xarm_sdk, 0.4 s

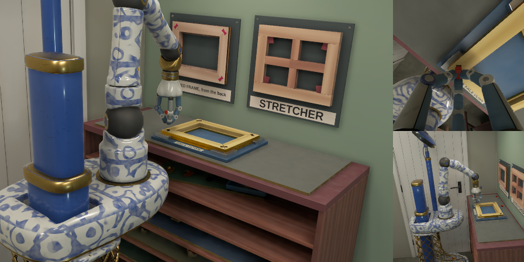R 374 102 80, 1 1 -100, 30 -95 0, 5, tips 0 -11 146, 9 5 146, -8 5 146. Base. Camera -775 -881 519, 77 57 -30, 61 -79 6
arm.set_servo_cartesian([373.9, 101.6, 80.5, -179.9, -0.7, 17.4])
arm.set_gripper_position(30)
arm.move_thumb(0.0, -11.3, 146.0)
arm.move_index(9.1, 5.2, 146.1)
arm.move_middle(-8.5, 4.7, 146.1)
base.move(0.0, 0.0, 0.0)

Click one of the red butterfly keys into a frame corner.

arm.set_servo_cartesian([369.3, 97.7, 76.9, -180.2, -0.3, 15.9])
arm.set_gripper_position(0)
arm.move_thumb(0.0, -5.3, 143.0)
arm.move_index(1.1, 0.3, 141.1)
arm.move_middle(0.5, -0.3, 141.1)
base.move(-0.1, -0.2, 0.0)
